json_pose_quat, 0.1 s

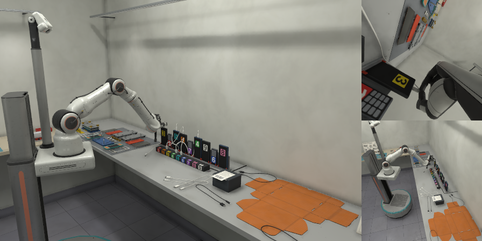R 761 492 968, 86 48 -14, -49 87 2, 0, tips 23 57 155, 27 75 157, 9 64 89, -15 61 80, -31 59 72. Base. Camera 106 -1651 1538, 34 91 -24, 94 -35 -1
{"arm": {"position": [0.761, 0.492, 0.968], "rotation": [0.634, -0.184, 0.732, 0.171], "gripper": 0.000, "thumb": [0.023, 0.057, 0.155], "index": [0.027, 0.075, 0.157], "middle": [0.009, 0.064, 0.089], "ring": [-0.015, 0.061, 0.080], "little": [-0.031, 0.059, 0.072]}, "base": [0.000, 0.000, 0.000]}

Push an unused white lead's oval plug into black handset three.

{"arm": {"position": [0.759, 0.491, 0.957], "rotation": [0.629, -0.184, 0.737, 0.169], "thumb": [0.026, 0.066, 0.150], "index": [0.028, 0.066, 0.152], "middle": [0.009, 0.063, 0.089], "ring": [-0.014, 0.061, 0.079]}}
